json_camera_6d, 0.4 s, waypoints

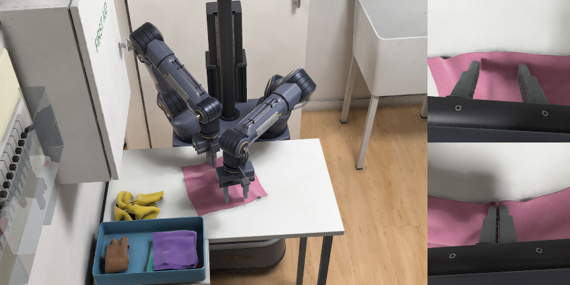R -7 65 1852, 5 75 66, 91 -31 27, 2. L 70 168 1703, 5 75 66, -97 19 -14, 51. Base. Camera 2169, -5 -75 -66
{"right": {"position": [-0.007, 0.065, 1.852], "rotation": [-0.404, -0.592, 0.697, 0.913, -0.305, 0.271], "gripper": 0.002}, "left": {"position": [0.070, 0.168, 1.703], "rotation": [0.231, 0.636, -0.736, -0.972, 0.191, -0.140], "gripper": 0.051}, "base": [0.000, 0.000, 0.000]}

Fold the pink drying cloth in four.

{"right": {"position": [-0.007, 0.067, 1.854], "rotation": [-0.405, -0.591, 0.698, 0.913, -0.305, 0.272], "gripper": 0.000}, "left": {"position": [0.063, 0.168, 1.701], "rotation": [0.232, 0.636, -0.736, -0.971, 0.191, -0.140], "gripper": 0.042}, "base": [0.000, 0.000, 0.000]}
